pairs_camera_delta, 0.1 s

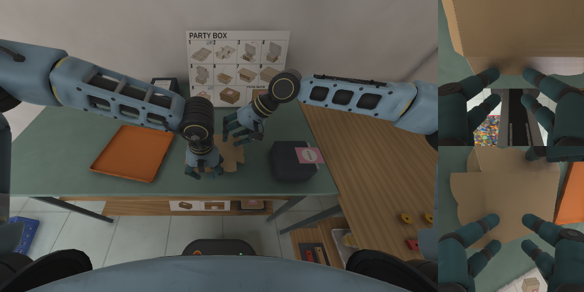R 40 -31 519, -52 50 69, -85 -31 -42, 25, tips 19 -21 131, 19 20 131, -19 21 131, -19 -21 131. L -41 77 484, 0 58 82, 100 1 -1, 25, tips 19 21 131, 19 -21 131, -19 -21 131, -19 21 131. Base. Head 0 54. Camera 512, 0 -58 -81

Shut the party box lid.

R: position x=-19 y=+7 z=+10 rotation rx=+0.4 ry=+0.0 rz=-0.1 thumb thumb_x=+0 thumb_y=+0 thumb_z=+0 middle middle_x=+0 middle_y=+0 middle_z=+0 ring ring_x=+0 ring_y=-1 ring_z=+0 | L: position x=+0 y=+4 z=+9 rotation rx=-0.1 ry=+0.1 rz=+0.0 grip=+1 thumb thumb_x=+0 thumb_y=+0 thumb_z=+0 index index_x=+0 index_y=-1 index_z=+0 ring ring_x=+0 ring_y=+0 ring_z=+0 | base forward=+0 left=+0 turn_left=+0.0 | head pan=+0.1 tilt=-0.1
